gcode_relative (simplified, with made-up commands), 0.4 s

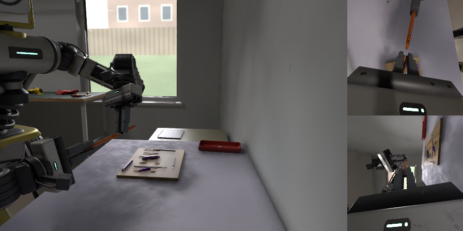R 393 -109 139, 22 97 10, 20 5 -98, 8. L 418 15 161, 17 -44 -88, -92 24 -30, 11. Base. Camera 780 -617 334, -31 93 -19, 95 31 0

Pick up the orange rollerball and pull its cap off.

T1 G91 G1 X0.0 Y0.0 Z0.0 A3.8 B15.9 C2.3 S0.0
T2 G91 G1 X-2.2 Y13.5 Z-2.5 A0.1 B1.0 C0.0 S0.0
